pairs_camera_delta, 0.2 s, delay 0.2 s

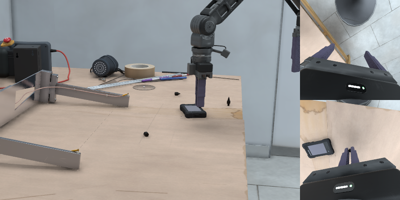R 169 9 1703, -2 97 25, 17 25 -95, 9. L 436 -76 1327, -1 97 25, 58 21 -79, 110. Camera 518, 1 -97 -25

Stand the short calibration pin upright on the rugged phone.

R: position x=-7 y=-24 z=+97 rotation rx=+0.5 ry=+0.1 rz=-0.1 grip=-8 | L: position x=+0 y=+0 z=+0 rotation rx=+0.0 ry=+0.0 rz=+0.1
